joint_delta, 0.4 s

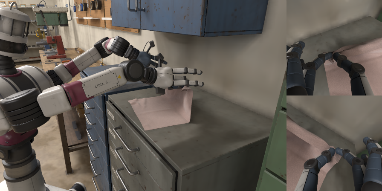R joints 113 3 93 53 -94 -33 67, 790 150 1242, 67 65 -35, 71 -43 56, 0, tips 0 -7 146, 23 74 146, 0 10 148, -23 75 146. L joints 137 48 73 105 60 83 -21, 671 317 1242, 78 35 -52, 32 -94 -15, 0, tips 0 6 145, 23 -75 146, 0 -12 148, -23 -84 143. Torso joints 184. Camera 875 -611 1489, -29 89 -36, 95 31 0

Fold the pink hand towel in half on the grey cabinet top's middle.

R507525552485668310387501t500533477i500503499m500453464r500501499 L499511549522632536503501t500474485i500499500m500539474r500496497
